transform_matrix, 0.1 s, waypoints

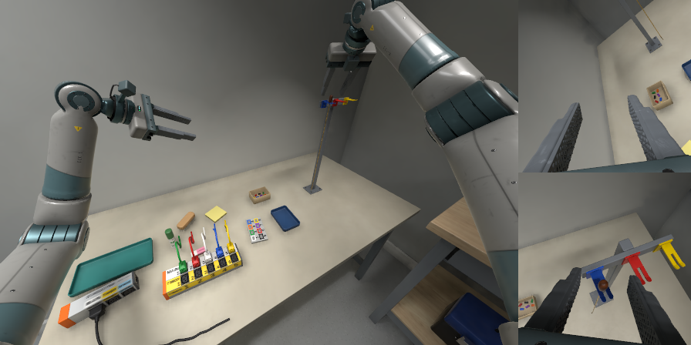R 869 -282 542, 60 -4 -80, -5 -100 1, 60. L 716 239 448, 63 -61 -48, -76 -36 -54, 60. Base. Head 0 33. Camera 146 1 645, 84 0 -55, 0 -100 0
right matrix: 0.796 -0.051 0.603 0.869 -0.034 -0.999 -0.040 -0.282 0.604 0.011 -0.797 0.542; gripper: 0.060
left matrix: -0.162 -0.758 0.632 0.716 -0.704 -0.360 -0.612 0.239 0.691 -0.544 -0.475 0.448; gripper: 0.060
base: 0.000 0.000 0.000
head: 0.000 0.576

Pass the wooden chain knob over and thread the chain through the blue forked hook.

right matrix: 0.796 -0.050 0.603 0.818 -0.030 -0.999 -0.044 -0.287 0.604 0.017 -0.797 0.570
left matrix: -0.162 -0.757 0.632 0.716 -0.704 -0.360 -0.612 0.239 0.691 -0.544 -0.475 0.448
base: 0.000 0.000 -0.001
head: -0.005 0.577
